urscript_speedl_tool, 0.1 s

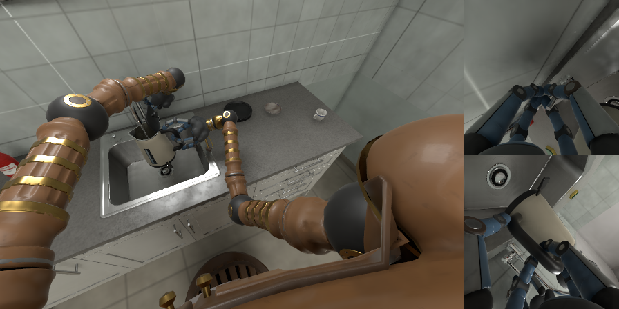R -281 644 585, -95 29 -15, -28 -96 -5, 145, tips 0 -93 177, 7 -2 177, 0 72 178, -7 -2 177. L -423 591 769, -67 69 28, 74 58 35, 10, tips 0 19 178, 9 4 177, 1 -11 178, -15 -4 180. Camera 741, 0 80 60, 100 0 0

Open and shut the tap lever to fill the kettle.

speedl(in_tool([-0.004, -0.002, -0.005, 0.00, 0.00, 0.00]), a=5) # right
rq_move(85) # right
set_thumb([0.000, 0.000, 0.000]) # right
set_index([0.000, 0.000, 0.000]) # right
set_middle([0.000, 0.000, 0.000]) # right
set_ring([0.000, 0.000, 0.000]) # right
speedl(in_tool([-0.004, -0.047, -0.104, -0.10, -0.23, 0.16]), a=5) # left
rq_move(237) # left
set_thumb([0.000, 0.025, 0.008]) # left
set_index([0.065, -0.001, 0.010]) # left
set_middle([-0.001, -0.070, 0.013]) # left
set_ring([-0.062, 0.001, 0.011]) # left
